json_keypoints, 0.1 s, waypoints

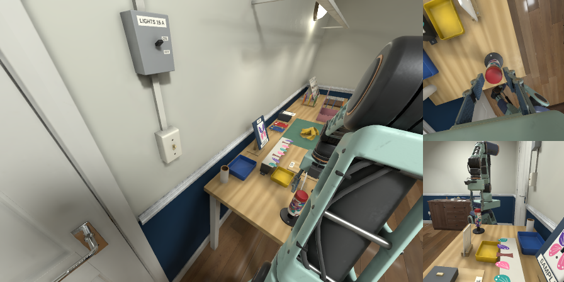R 315 -316 181, 0 0 -100, -83 -56 0, 54. Base. Camera 7 119 687, 82 -15 -56, -18 -98 0
{"arm": {"points": [314.6, -316.6, 301.1, 345.6, -295.7, 181.2, 284.2, -337.2, 181.0]}, "base": [0.0, 0.0, 0.000]}

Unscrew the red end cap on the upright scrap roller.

{"arm": {"points": [314.5, -317.0, 301.4, 351.9, -321.8, 181.6, 278.4, -311.6, 181.2]}, "base": [0.5, 0.4, 0.000]}
